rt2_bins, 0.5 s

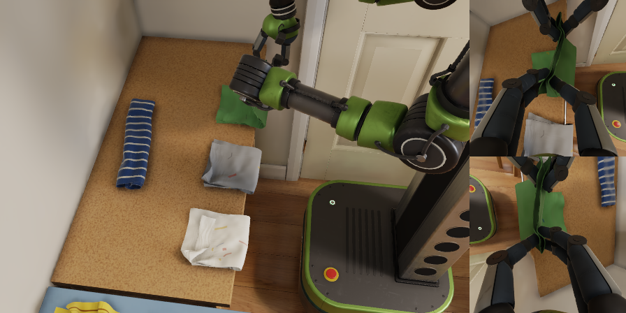R 425 -161 869, 40 34 -85, 91 -1 42, 0, tips 0 -18 143, 12 -6 143, -12 -6 143. L 429 -72 868, 33 -62 -71, -91 1 -42, 0, tips 0 8 146, 12 -5 147, -12 -4 148. Base. Camera 348 689 1697, 10 -56 -82, -99 -14 -3

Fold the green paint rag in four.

0 158 125 100 127 162 128 255 128 128 128 128 128 128 128 128 128 158 126 100 127 162 129 255 128 128 128 128 128 128 128 128 128 128 128 128
